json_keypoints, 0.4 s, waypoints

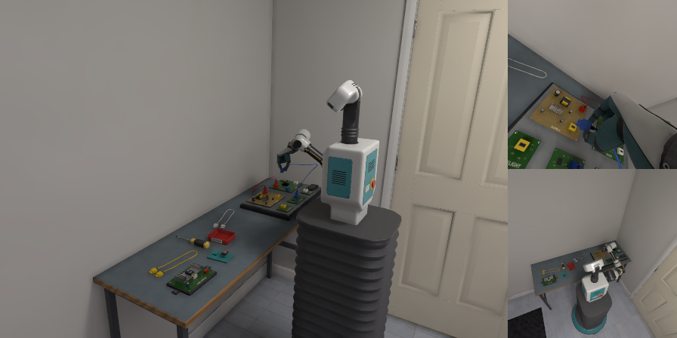R 499 -415 238, 0 -1 -100, 100 -5 0, 6, tips 16 32 124, 15 61 125, 7 45 63, -10 43 56, -22 42 51. Base. Camera -448 1356 888, 52 -80 -31, -84 -55 1
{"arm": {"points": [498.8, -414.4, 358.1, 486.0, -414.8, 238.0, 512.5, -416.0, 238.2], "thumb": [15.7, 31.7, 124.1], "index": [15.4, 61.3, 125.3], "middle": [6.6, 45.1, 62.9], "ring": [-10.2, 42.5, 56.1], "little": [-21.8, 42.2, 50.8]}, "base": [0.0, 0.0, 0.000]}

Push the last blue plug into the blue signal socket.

{"arm": {"points": [498.9, -411.9, 358.1, 489.8, -412.1, 238.0, 509.8, -413.1, 238.2], "thumb": [16.7, 46.5, 119.2], "index": [17.9, 46.6, 120.2], "middle": [6.6, 45.2, 62.9], "ring": [-10.4, 42.4, 56.0], "little": [-21.1, 41.4, 51.4]}, "base": [-2.0, -7.0, 0.006]}
